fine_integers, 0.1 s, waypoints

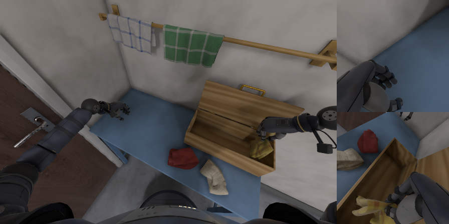R 379 -418 204, 1 -11 -99, 45 89 -9, 0, tips 15 33 124, 22 46 124, 5 46 125, -13 47 122, -28 49 109. L 575 261 103, 0 -10 -99, -89 45 -5, 30, tips 15 -24 124, 21 -69 125, 4 -69 125, -13 -70 122, -28 -71 109. Base. Head 0 52. Camera 125 0 719, 61 0 -79, 0 -100 0
37924,-41850,20403,7136,30211,-1638,0,1538,3289,12367,2182,4640,12436,452,4634,12499,-1281,4710,12191,-2794,4942,10905,57537,26115,10294,16155,-26315,1346,2993,1493,-2423,12430,2093,-6936,12499,381,-6896,12495,-1280,-6978,12184,-2781,-7146,10921,0,0,0,-1,9092

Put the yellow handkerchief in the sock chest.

37206,-43299,17494,7139,30295,-2102,0,1717,5089,11809,1974,3660,12035,481,4131,12228,-1280,4751,12153,-2792,5015,10904,57557,26078,10242,16151,-26285,1368,2988,1488,-2427,12431,2090,-6942,12497,384,-6903,12492,-1299,-6997,12198,-2829,-7114,10942,-4,1,10,-2,9087
